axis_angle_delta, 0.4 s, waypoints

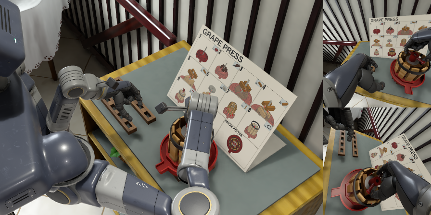R 486 -140 193, 0 0 -100, 59 80 0, 35, tips 14 12 124, 15 81 126, 6 44 74, -10 41 66, -21 39 60. L 374 -3 205, 25 -43 -87, -86 -50 0, 33, tips 15 -14 124, 15 -80 125, 6 -44 74, -9 -40 66, -21 -39 59. Base. Camera -27 -725 1143, 38 55 -75, 82 -57 0

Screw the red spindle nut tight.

right position: 0.2 0.0 0.0; rotation: 0.07 -0.03 -1.00 7.0; gripper: 3.6; thumb: 0.6 0.1 0.0; index: -0.2 0.2 0.0; middle: 0.0 0.0 0.0; ring: 0.0 0.0 0.0; little: 0.0 0.0 0.0
left position: 0.0 0.0 0.0; gripper: 3.3; thumb: 0.0 0.0 0.0; index: 0.0 0.0 0.0; middle: 0.0 0.0 0.0; ring: 0.0 0.0 -0.1; little: 0.0 0.0 0.0
base: 0.0 0.0 0.0
